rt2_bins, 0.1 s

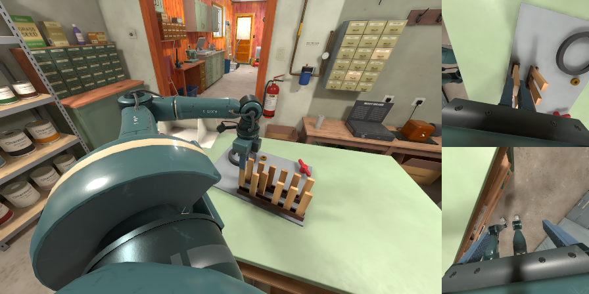R 380 -171 1079, 0 0 -100, 0 -100 0, 110. L 337 420 1011, 0 0 -100, 85 53 0, 11. Base. Head 63 35. Camera 70 78 1390, 37 72 -58, 89 -46 0

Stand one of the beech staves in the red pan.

0 128 128 128 128 128 128 0 116 138 135 128 128 117 255 128 128 128 128 128
